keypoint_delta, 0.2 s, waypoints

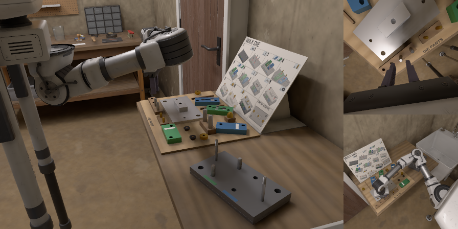R -92 419 1128, 1 100 -1, -20 0 -98, 28. Base. Camera 519, -2 43 90, 100 5 0

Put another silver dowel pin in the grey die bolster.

R499502500501500500501501500 B500500500
